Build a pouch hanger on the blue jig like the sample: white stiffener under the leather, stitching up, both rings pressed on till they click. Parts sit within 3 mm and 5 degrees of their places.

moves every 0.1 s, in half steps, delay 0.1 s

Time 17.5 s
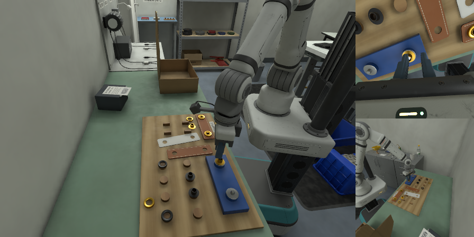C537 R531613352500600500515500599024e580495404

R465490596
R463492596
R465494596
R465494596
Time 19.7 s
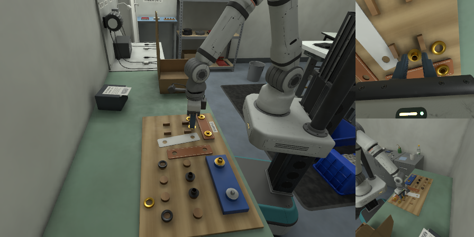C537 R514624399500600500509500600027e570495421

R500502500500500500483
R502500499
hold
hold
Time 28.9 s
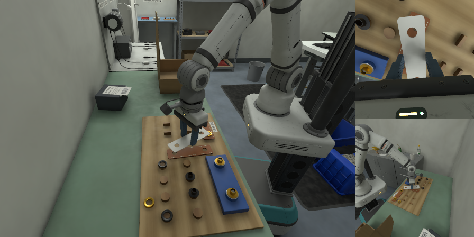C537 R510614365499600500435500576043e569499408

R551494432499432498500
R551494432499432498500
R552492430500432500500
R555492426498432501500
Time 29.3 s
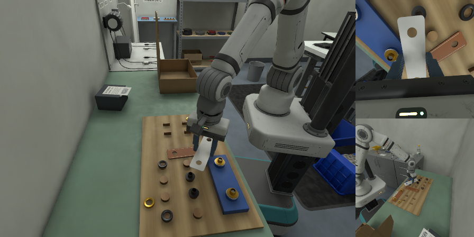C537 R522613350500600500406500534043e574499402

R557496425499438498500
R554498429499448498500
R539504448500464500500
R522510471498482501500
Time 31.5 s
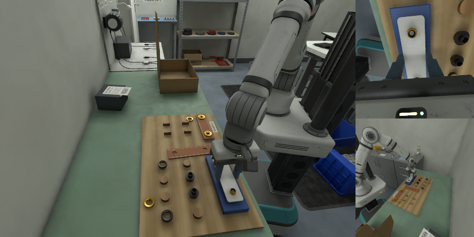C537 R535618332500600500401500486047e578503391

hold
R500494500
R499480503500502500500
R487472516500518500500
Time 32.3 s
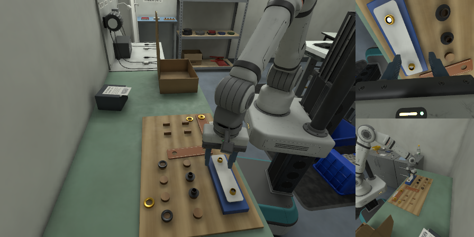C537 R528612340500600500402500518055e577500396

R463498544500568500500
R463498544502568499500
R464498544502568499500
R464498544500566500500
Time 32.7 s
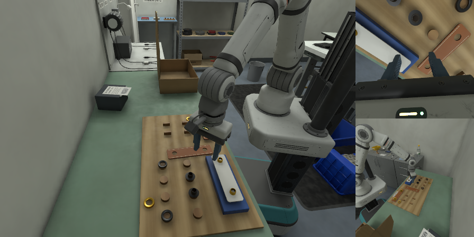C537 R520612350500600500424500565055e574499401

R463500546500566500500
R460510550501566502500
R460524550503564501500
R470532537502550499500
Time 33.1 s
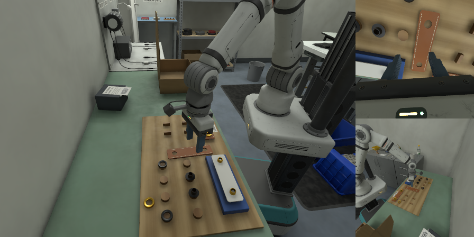C537 R512613360499600500464500593055e571499405

R484534518500526500500
R496526506
R502512499500502500500
hold
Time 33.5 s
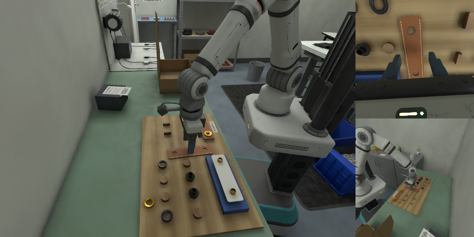C537 R509619364500600500481500598055e566501405

R500498500
hold
hold
R501508497
R503516497
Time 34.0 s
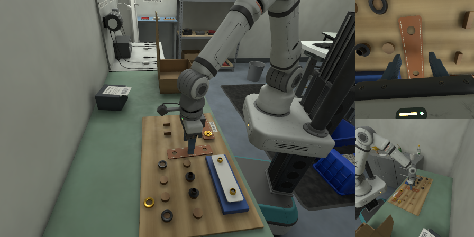C537 R509619364500600500481500598055e566501405

R503522497
R502522499
R500520500
R500516500
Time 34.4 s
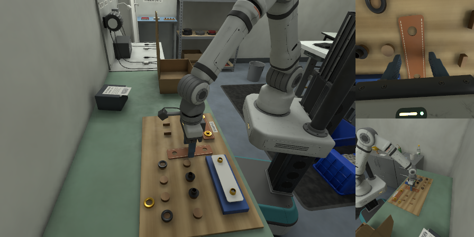C537 R509624363500600500481500598055e564503404

R500510500
R500504500500500500483
hold
R503500501
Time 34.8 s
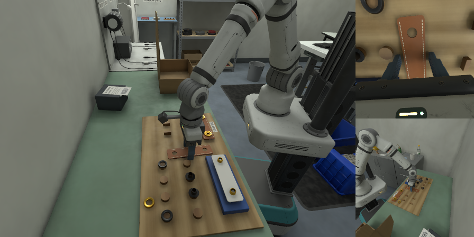C537 R509626363500600500481500598055e563504403

hold
hold
hold
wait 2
R500486500
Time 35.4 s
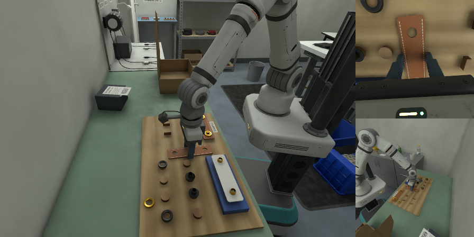C537 R509626363500600500481500598043e563504403

R501470497500496500500
R512452486500478500500
R523444473500458500500
R533456460500444500500
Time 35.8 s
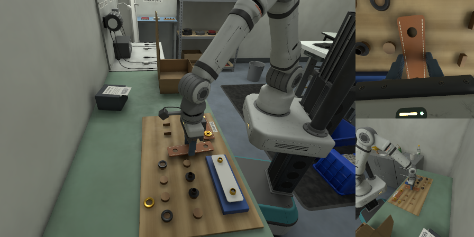C537 R510620362500600500475500597043e566502404

R537474454500436500500
R538486451500432500500
R537488456500430500500
R536490456498432501500
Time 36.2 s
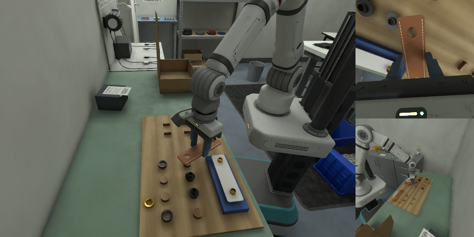C537 R518613353500600500434499575043e573499402

R536492456497432499500
R537492456499432498500
R539492453500432500500
R542494447500434500500
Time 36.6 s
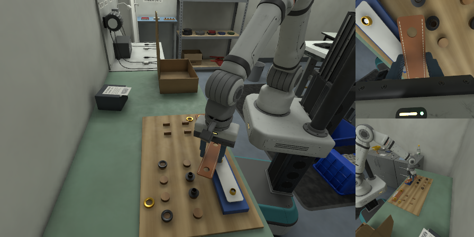C537 R526611343500600500406500533043e576499399

R544498446500438500500
R533508460500458500500
R517516479499478498500
R506514493
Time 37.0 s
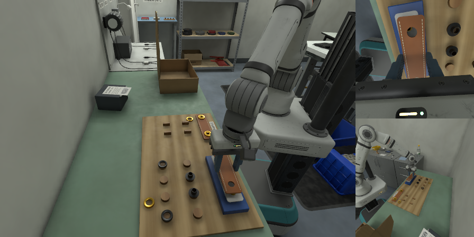C537 R534611333499600500400499490043e579500394

hold
hold
hold
R500506500501500502500
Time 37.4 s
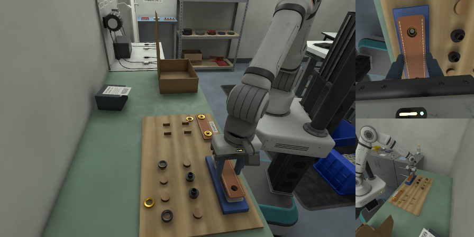C537 R535613332500600500401500487043e579501393

R500512500
R500514500503500501500
R500512500
R500510500
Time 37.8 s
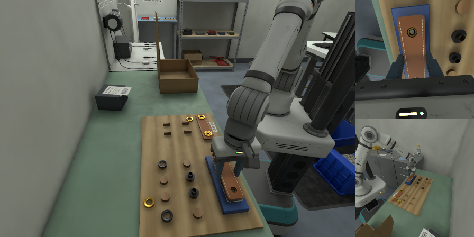C537 R535615332499600501401500487043e579502392

R501510502
hold
R500502500
hold
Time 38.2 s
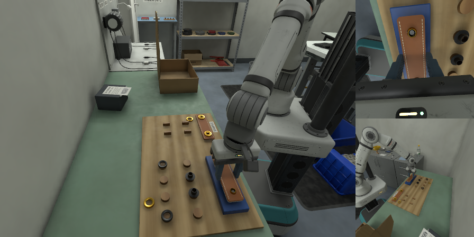C537 R535617332499600501401500487043e578503391

hold
R500500500500500500510
R500500500500500500509
hold
hold
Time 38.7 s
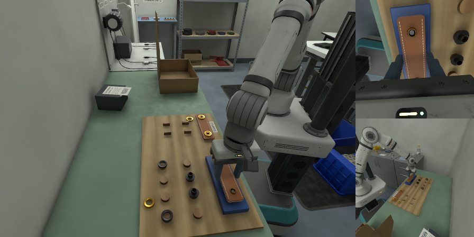C537 R535617332499600501401500487051e578503391

R500494500
R500482500
R496468511500504500500
R491456530500510500500
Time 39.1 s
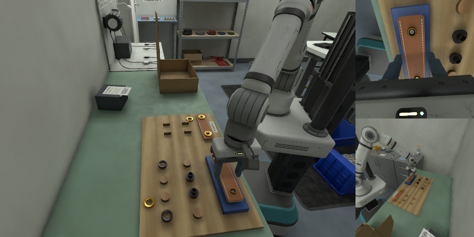C537 R535615332499600501401500487052e579502391

R484460555500516500488
R478482579500524500500
R474502596500532500500
R471508600500536500500
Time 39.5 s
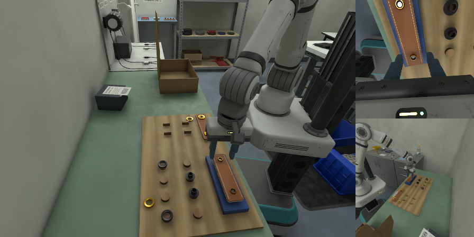C537 R531609346500600501400500502043e580497400

R473508599500540500500
R473510599500542500500
R473510599500542500500
R473510599500542500500
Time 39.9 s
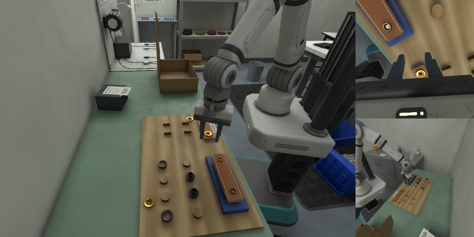C537 R525611367500600500405500532040e580493411

R473510599502542499500
R471510600503542501500
R471510600501540502500
R473510599500536500500
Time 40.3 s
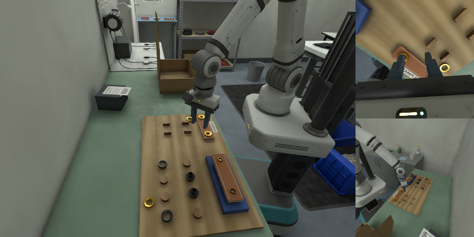C537 R519614389500600500420500560040e578492419

R473512594500532500500
R474514587501526502500
R483518566503518501500
R492522536502510499500
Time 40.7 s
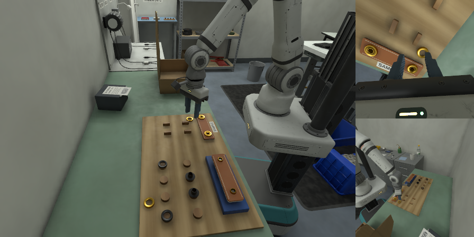C537 R514616408500600499435500576040e576492427

R495518513
R497508503
hold
hold
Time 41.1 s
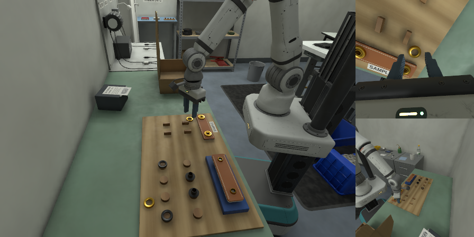C537 R513619411500600500437500578040e573493428

hold
R500508500
R500518500
R500522500
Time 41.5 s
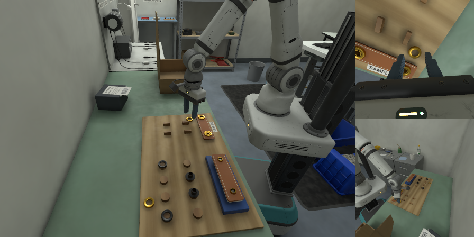C537 R513621411500600500437500578040e572493428

R501522502
R500518500
R500516500
R500510500
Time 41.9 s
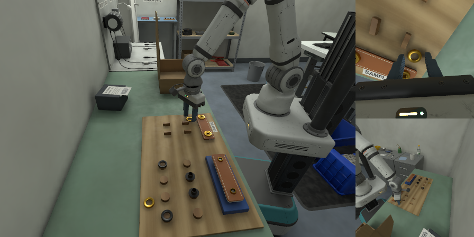C537 R512625411500600500437500578040e569495427

R500504500500500500478
hold
hold
R503500501
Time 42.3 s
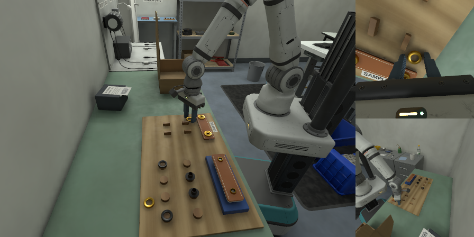C537 R512626411500600500437500578031e568495426

hold
hold
hold
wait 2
R500486500
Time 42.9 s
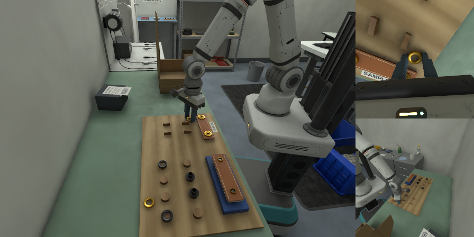C537 R513626412500600500437500578028e568495426

R500468496
R506452478
R514446452
R524458424
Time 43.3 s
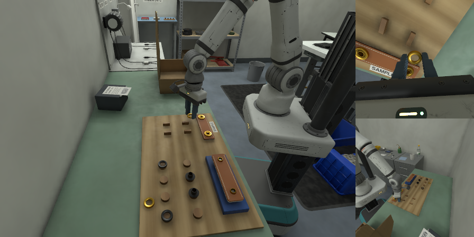C537 R514619408500600500437500578028e572493427

R531478404500500500500
R533490394
R534492392
R534492392
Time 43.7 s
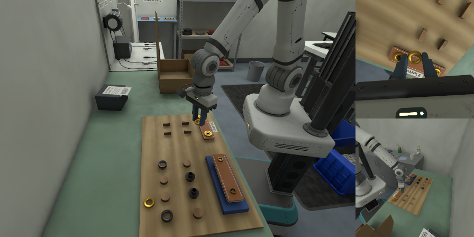C537 R520614388500600501437499578028e579491421

R534494392
R534494392
R535494394
R533496399
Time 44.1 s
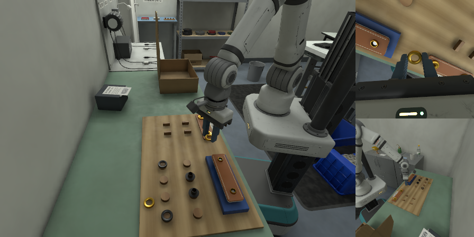C537 R528612365500600500437499578028e580493412

R528498408
R521506437
R511512465
R503510488
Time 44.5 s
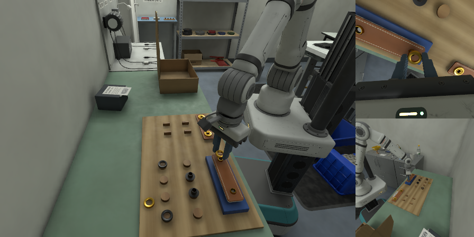C537 R533612348500600500437500578028e581496403

R500504496
hold
hold
R498504501
R497510499
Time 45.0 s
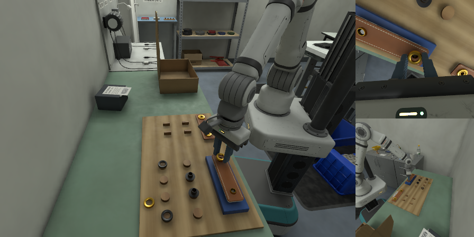C537 R533613347500600500437500578028e580497401

R499512498
R500510500
R501506502
R501508502500500500510
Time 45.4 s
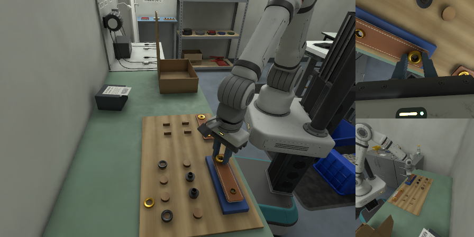C537 R533615346500600500437500578028e579497400

R501508502500500500508
hold
hold
hold
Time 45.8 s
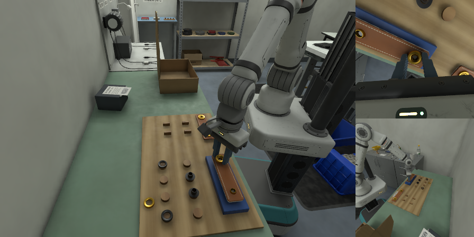C537 R533615346499600499437500578028e579497400

hold
hold
hold
R500498500
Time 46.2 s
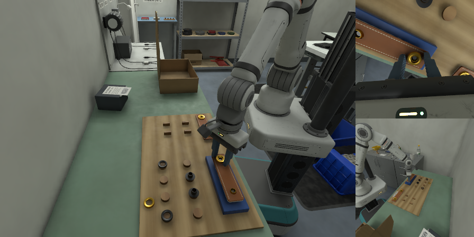C537 R533616347500600500437500578036e579498400

R500492500
R502486499
R502488499
R500494500
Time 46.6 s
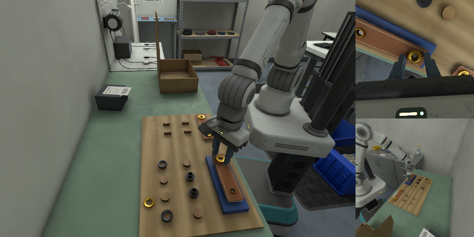C537 R533614347500600499437500578036e580497401

hold
hold
R500500500500500500481
hold
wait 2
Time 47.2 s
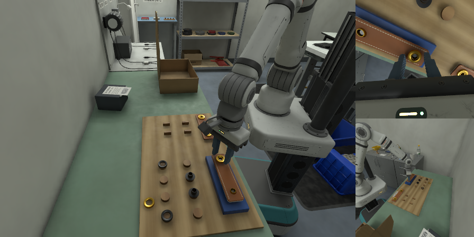C537 R533614347500600500437500578035e580497401

hold
hold
hold
R500506500
R500512500
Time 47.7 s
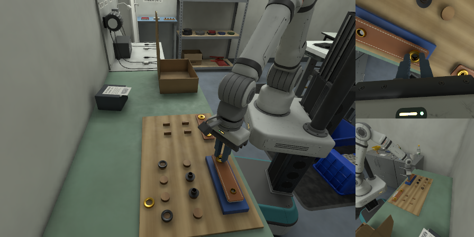C537 R533614347500600500437500578017e580497401

R500516500
R500520500
R500526500502500499500
R501532502
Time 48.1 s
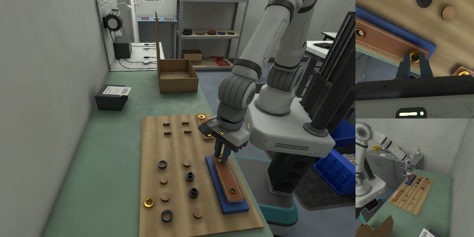C537 R533615347499600499437500578017e579497400

hold
hold
R501514502
R500498500
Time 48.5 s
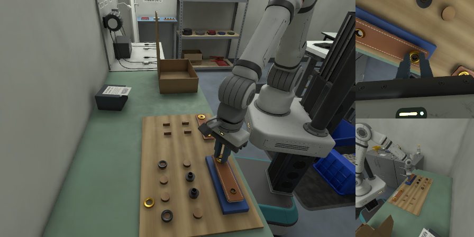C537 R533615347499600500437500578017e579497400

R500484500
R497474497500500500523
R473476483
R445484467
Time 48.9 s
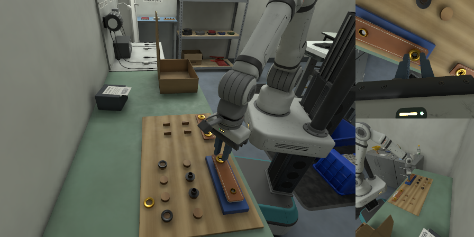C537 R532611346500600500437500578024e580497401

R425498456
R418506451
R415512449
R415514449
